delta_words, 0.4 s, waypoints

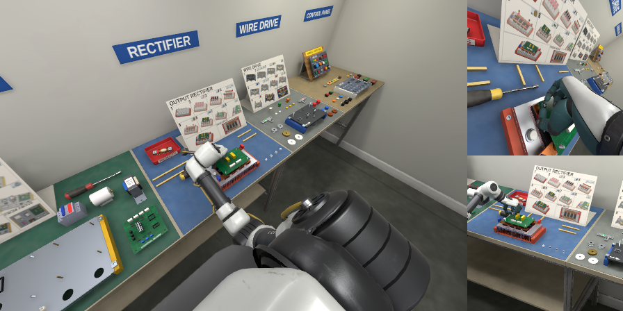R -83 619 516, 2 100 7, 15 -8 99, 9, tips 18 29 106, 18 61 109, 7 44 63, -10 42 56, -22 42 51. Base. Head -40 48. Camera 699, 0 74 67, 100 0 0

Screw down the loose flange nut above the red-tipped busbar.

R left 1 up 2 away 2 ccw 47 close 1t500502500i500502499m500499505r500498503l500500503 B500500500
